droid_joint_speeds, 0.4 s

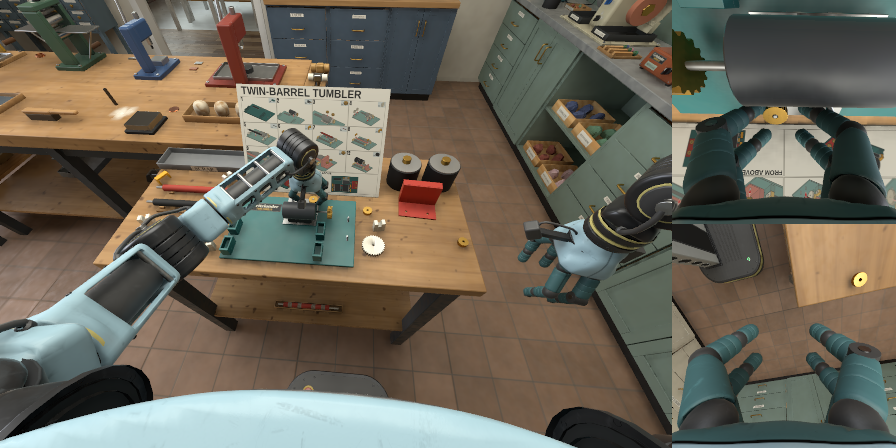R joints 94 95 -90 134 -88 93 -129, 331 -343 175, 0 0 -100, 98 -21 0, 52, tips 19 -34 131, 19 34 131, -19 34 131, -19 -34 131. L joints 54 17 -54 70 -141 85 129, 610 119 41, 27 0 -96, -1 100 0, 33, tips 19 22 131, 19 -27 132, -19 -22 131, -19 21 131. Torso joints 772. Base. Camera 127 4 582, 58 5 -81, 8 -100 0

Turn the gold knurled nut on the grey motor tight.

[0.00, -0.01, 0.00, -0.02, 0.00, 0.00, 0.00, 0.53, 0.000, 0.000, 0.000, 0.000, 0.000, 0.000, 0.000, 0.000, 0.000, 0.000, 0.000, 0.000, 0.27, -0.33, -0.01, -0.77, 0.02, -0.23, -0.26, 0.76, 0.000, 0.000, 0.000, 0.000, 0.000, -0.002, 0.000, 0.000, 0.000, 0.000, 0.000, 0.000, 0.000, 0.000, 0.000, 0.002]
